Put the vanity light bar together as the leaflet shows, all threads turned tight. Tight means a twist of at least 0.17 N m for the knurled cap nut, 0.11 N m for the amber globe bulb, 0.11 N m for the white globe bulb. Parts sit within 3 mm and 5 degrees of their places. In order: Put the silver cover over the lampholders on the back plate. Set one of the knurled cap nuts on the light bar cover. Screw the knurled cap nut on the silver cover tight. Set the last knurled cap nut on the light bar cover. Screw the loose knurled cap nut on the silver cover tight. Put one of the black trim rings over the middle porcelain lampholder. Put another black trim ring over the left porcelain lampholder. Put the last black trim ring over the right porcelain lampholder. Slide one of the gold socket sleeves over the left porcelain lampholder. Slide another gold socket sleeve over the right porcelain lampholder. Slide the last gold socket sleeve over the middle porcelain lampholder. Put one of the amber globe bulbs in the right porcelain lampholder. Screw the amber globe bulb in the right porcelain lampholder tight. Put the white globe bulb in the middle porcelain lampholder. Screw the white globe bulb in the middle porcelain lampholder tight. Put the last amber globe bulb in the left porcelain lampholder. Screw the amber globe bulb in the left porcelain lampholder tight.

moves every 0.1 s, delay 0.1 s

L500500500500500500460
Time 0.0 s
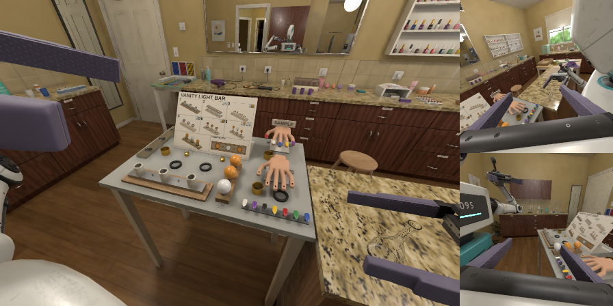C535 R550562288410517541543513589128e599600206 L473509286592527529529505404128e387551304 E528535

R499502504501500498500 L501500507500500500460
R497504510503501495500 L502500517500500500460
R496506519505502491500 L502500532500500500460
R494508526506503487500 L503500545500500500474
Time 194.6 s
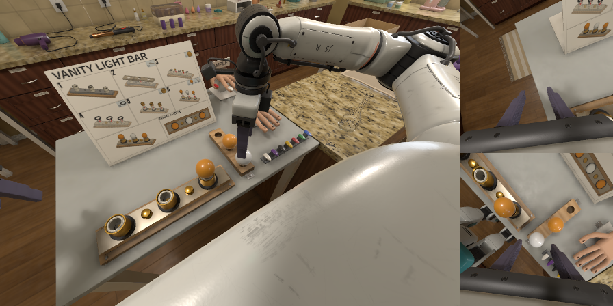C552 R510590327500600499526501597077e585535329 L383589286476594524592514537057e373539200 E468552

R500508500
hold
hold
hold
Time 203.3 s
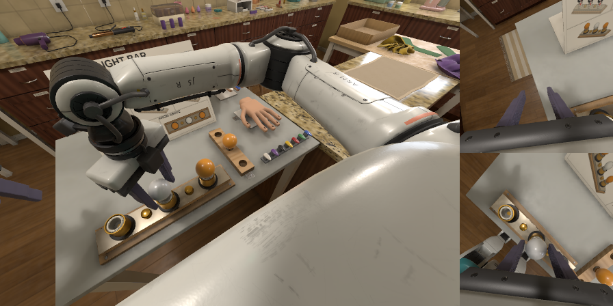C552 R458595294500600500534500594063e524535330 L383589286476594524592514537057e373539200 E468552

R500500500501446500500
R500500500500446499500
R500500500500446499500
R500500500500446500500
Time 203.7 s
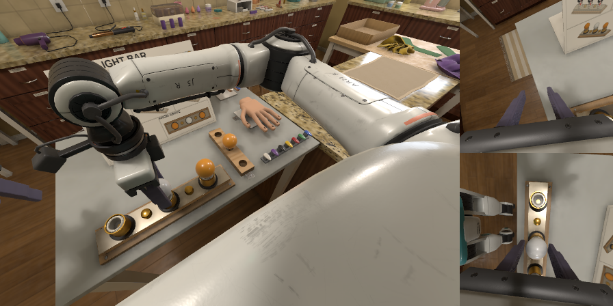C552 R458595294500600501446500584063e524535330 L383589286476594524592514537057e373539200 E468552

R500500500500446500500
R500500500500446500500
R499500500500446500500
R500500500500447500500
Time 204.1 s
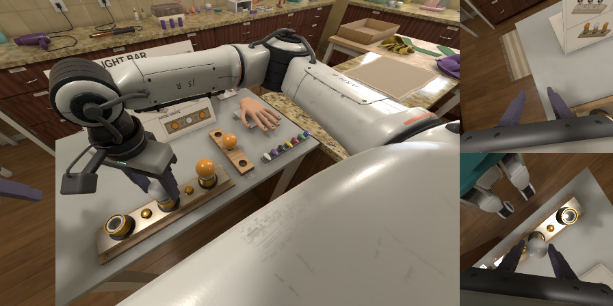C552 R458595294500600500401499517063e524535330 L383589286476594524592514537057e373539200 E468552

R500500500500447499500
R500500500500446499500
R500500500500446500500
R500500500500446500500
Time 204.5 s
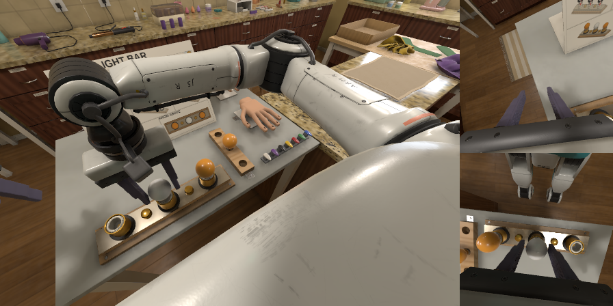C552 R458595294500600500414500448063e523536330 L383589286476594524592514537057e373539200 E468552

R500500500500446500500
R500500500500446500500
R500500500501447500500
R500500500501450500484
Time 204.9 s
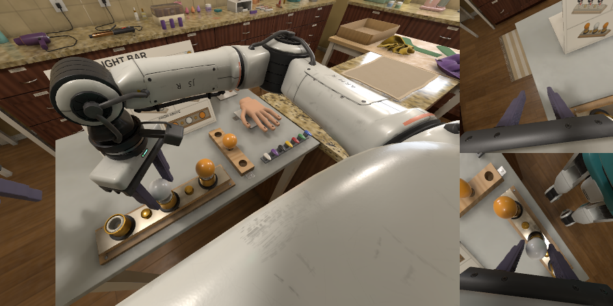C552 R458595294500600500490500401063e524536330 L383589286476594524592514537057e373539200 E468552

R500500500500465500500
R500500500500483500500
hold
hold
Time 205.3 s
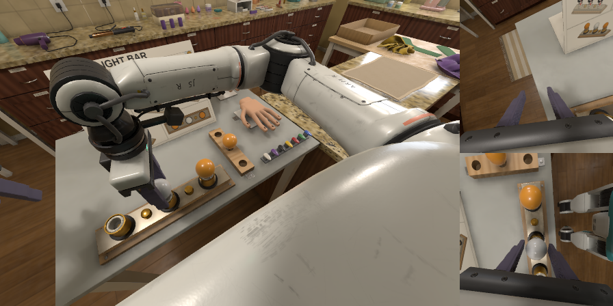C552 R458595293499600500533500406063e524536330 L383589286476594524592514537057e373539200 E468552

R500500500500500500500
hold
hold
hold
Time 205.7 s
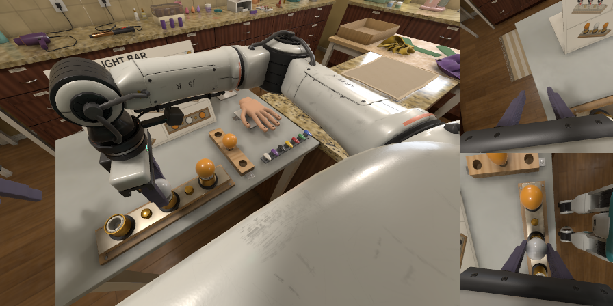C552 R458595294499600500533501406051e524536330 L383589286476594524592514537057e373539200 E468552

hold
R500500500500523500495
R500500500500545500500
R500500500500553500500
R500500500500554500500
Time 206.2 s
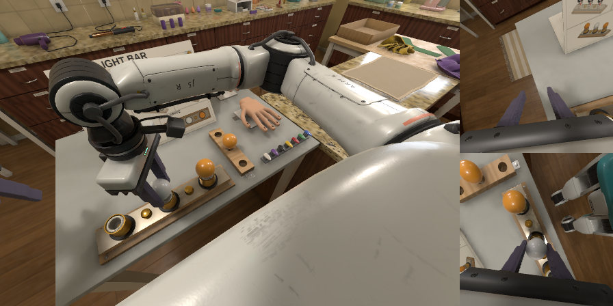C552 R458595294500600501490501401051e524536330 L383589286476594524592514537057e373539200 E468552

R500500500500554500500
R500500500500553500500
R500500500500553500500
R500500500500554501500
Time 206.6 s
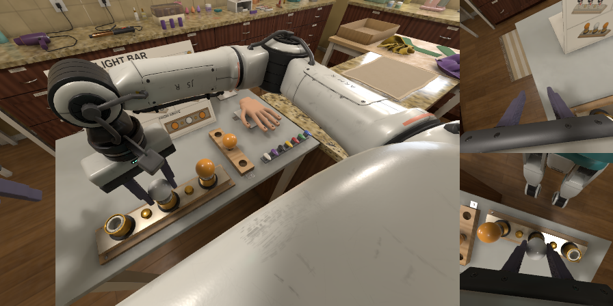C552 R458595293500600501427500432051e523536330 L383589286476594524592514537057e373539200 E468552

R500500500500554501500
R500500500500554501500
R500500500500554501500
R500500500500554501500
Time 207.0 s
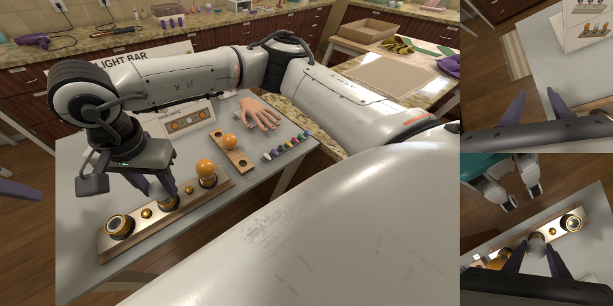C552 R458595293500600501401500517051e523536330 L383589286476594524592514537057e373539200 E468552

R500500500500554501500
R500500500500554501500e502498501
R500500500500554501500
R500500500501553501500
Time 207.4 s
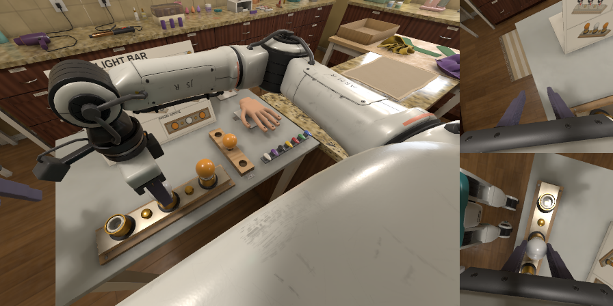C552 R458596293501600500437500578051e523536330 L383589286476594524592514537057e373539200 E468552

R501500500501553501500
R501500500501554501500
R501500500501554500500
R501500500501554500500
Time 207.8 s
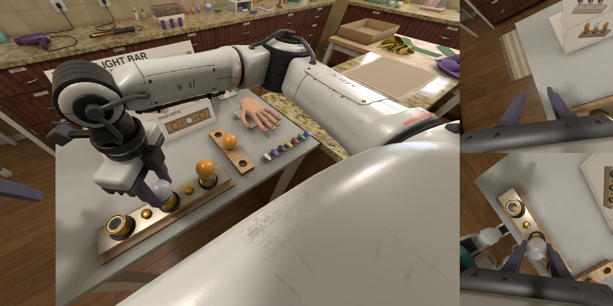C552 R458596293499600500514500599051e524536330 L383589286476594524592514537057e374539200 E468552

R501500500500554500500
R501500500500553500500
R501500500500553499500
R501500500500554500500
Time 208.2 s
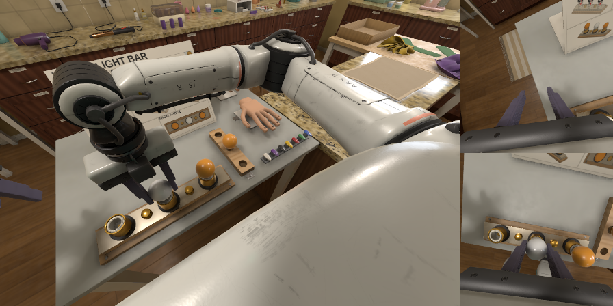C552 R458596294499600500582500558051e524536330 L383589286476594524592514537057e373539200 E468552

R501500500500554500500
R500500500500554500500e500497500
R500500500500554500500
R500500500500551500512
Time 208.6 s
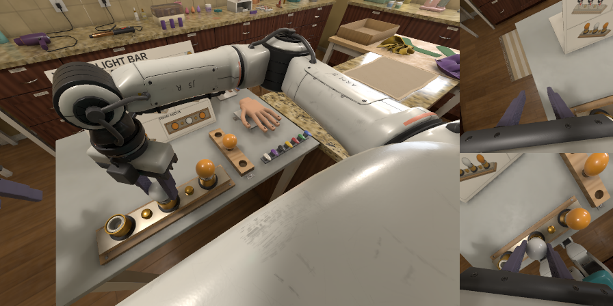C552 R458596294500600501598501480051e524535330 L383589286476594524592514537057e373539200 E468552

R500500500500534500500
hold
R500500500500483500500
R500500500500458500500
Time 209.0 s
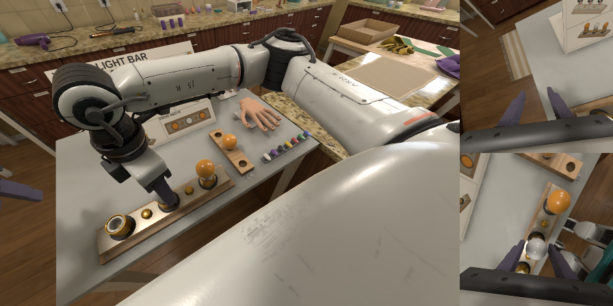C552 R458596294500600501576500435063e524535330 L383589286476594524592514537057e373539200 E468552

R500500500500448500500
R500500500500447500500
R500500500500446500500
R500500500500446500500
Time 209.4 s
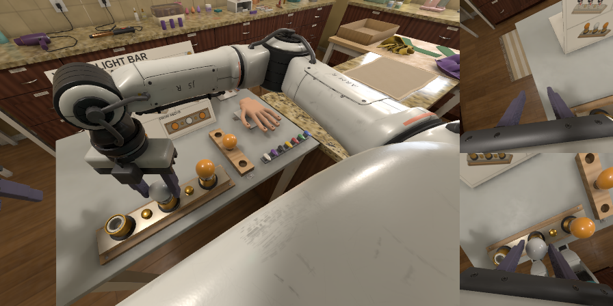C552 R458596294500600500599500510063e524535330 L383589286476594524592514537057e373539200 E468552

R500500500500446500500
R500500500500446500500
R500500500500446500500
R500500500501447500500
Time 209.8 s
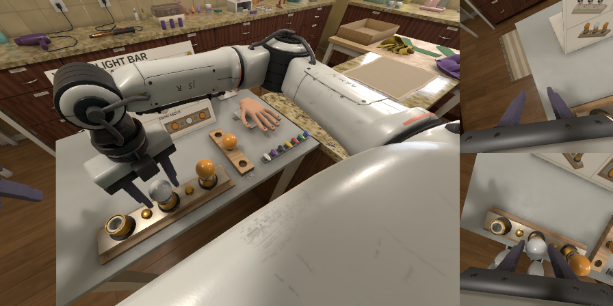C552 R458596293500600500560500580063e524536330 L383589286476594524592514537057e373539200 E468552

R500500500501447500500
R500500500500446499500
R500500500500446499500
R500500500500446500500
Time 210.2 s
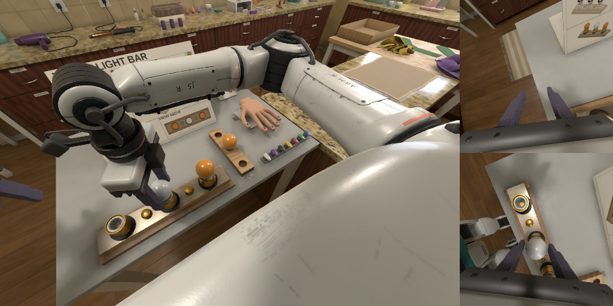C552 R458596294500600501493499600063e523536330 L383589286476594524592514537057e373539200 E468552

R500500500500446500500
R500500500500446500500
R500500500500446500500
R500500500500446499500
